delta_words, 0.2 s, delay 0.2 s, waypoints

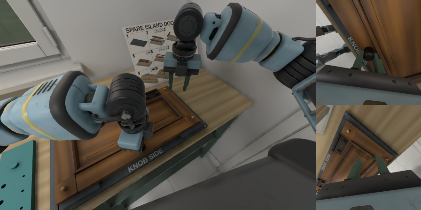R 76 294 353, 0 100 0, 99 0 -16, 42. L -58 369 160, 0 100 0, 16 0 99, 28. Base. Head -17 49. Camera 436, 0 75 66, 100 0 0

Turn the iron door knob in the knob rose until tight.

L right 0 cw 49 close 28 B500500500
